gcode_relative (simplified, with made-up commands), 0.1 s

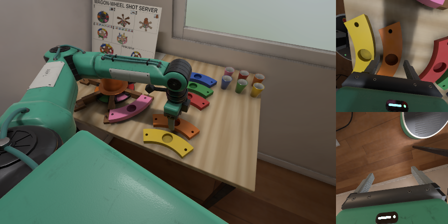R 337 -470 968, 0 0 -100, 0 100 0, 110. L 440 203 836, 0 0 -100, 99 15 0, 70. Base. Head 32 50. Camera 118 39 1317, 54 33 -77, 52 -85 0

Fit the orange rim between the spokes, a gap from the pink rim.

T2 G91 G1 X0.5 Y-0.5 Z-6.9
